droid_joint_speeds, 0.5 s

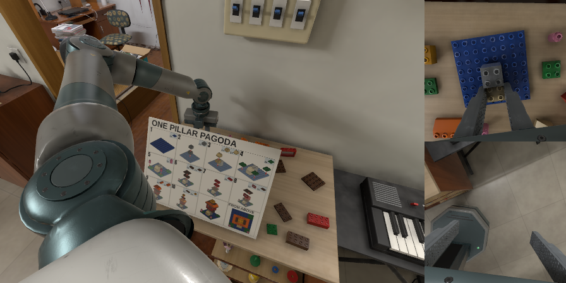R joints 101 62 -84 133 -75 98 -108, 432 -293 1104, 0 0 -100, 0 -100 0, 128. L joints 94 81 -122 99 -94 62 -121, 458 599 829, 0 0 -100, 66 -75 0, 30. Torso joints 747. Base. Head 52 45. Camera 104 65 1475, 43 56 -71, 79 -61 0

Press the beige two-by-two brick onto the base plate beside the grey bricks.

[0.00, -0.01, 0.00, -0.01, 0.00, 0.00, 0.00, 0.00, -0.04, -0.03, -0.01, -0.05, 0.03, -0.05, -0.03, 0.84, -0.001, 0.000, 0.000, 0.000, 0.00, 0.00]
